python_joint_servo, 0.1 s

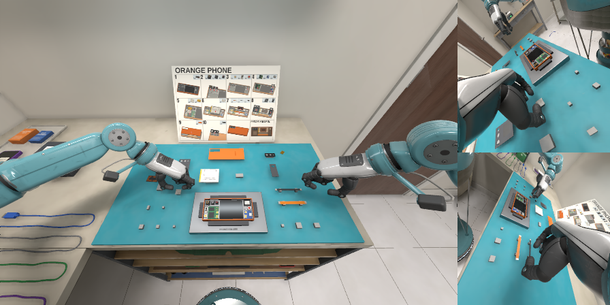R joints 32 67 -16 130 91 -74 -20, 385 -243 96, 0 0 -100, 41 91 0, 14, tips 18 27 106, 18 67 108, 6 43 74. L joints 72 53 -71 107 101 -66 -43, 431 159 27, -9 0 -100, -1 100 0, 13, tips 17 -27 106, 17 -67 107, 6 -43 74. Torso joints 260. Base. Head 0 46. Camera 168 0 466, 70 0 -72, 0 -100 0
right.servo_j([0.557, 1.171, -0.279, 2.273, 1.584, -1.300, -0.341])
right.gripper.move(0.014)
right.move_thumb(0.018, 0.027, 0.106)
right.move_index(0.018, 0.067, 0.108)
right.move_middle(0.006, 0.043, 0.074)
left.servo_j([1.257, 0.919, -1.242, 1.860, 1.769, -1.143, -0.742])
left.gripper.move(0.013)
left.move_thumb(0.017, -0.027, 0.106)
left.move_index(0.017, -0.067, 0.107)
left.move_middle(0.006, -0.043, 0.074)
torso.move(0.260)
base.move(0.000, 0.000, 0.000)
head.move(0.000, 0.800)

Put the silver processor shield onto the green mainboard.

right.move_index(0.018, 0.066, 0.108)
right.move_middle(0.007, 0.043, 0.073)
left.servo_j([1.240, 0.911, -1.247, 1.843, 1.769, -1.141, -0.764])
left.move_middle(0.006, -0.043, 0.073)
